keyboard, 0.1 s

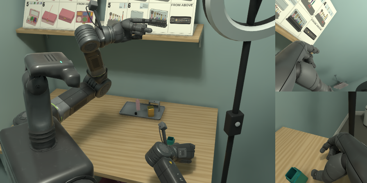R 151 745 818, 4 63 78, 100 1 -5, 30, tips 15 16 125, 15 78 125, 6 43 74, -10 40 66, -21 39 60. L 35 237 871, 98 0 -18, -18 -1 -98, 72, tips 15 12 123, 15 -106 124, 6 -44 75, -10 -40 66, -21 -39 60. Base. Camera 1616, -2 49 87, 100 5 0

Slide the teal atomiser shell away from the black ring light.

R> a9 r4 w7 i1 e2 l1 L> x1
